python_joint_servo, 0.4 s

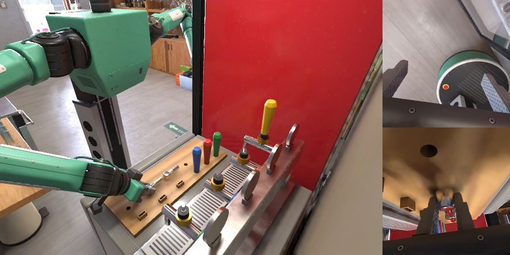R joints 79 79 -115 117 -65 30 -66, 433 -298 886, 16 65 -74, -97 24 1, 23. L joints 40 100 -91 130 -122 46 -109, 245 481 832, 1 -1 -100, 48 -88 1, 110. Torso joints 701. Base. Camera 780 -648 1431, -39 74 -55, 88 47 -1
right.servo_j([1.376, 1.383, -2.009, 2.047, -1.140, 0.528, -1.148])
right.gripper.move(0.023)
left.servo_j([0.691, 1.753, -1.595, 2.268, -2.135, 0.809, -1.898])
left.gripper.move(0.110)
torso.move(0.701)
base.move(0.000, 0.000, 0.000)

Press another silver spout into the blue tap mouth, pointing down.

right.servo_j([1.404, 1.405, -1.997, 2.079, -1.180, 0.548, -1.100])
right.gripper.move(0.000)
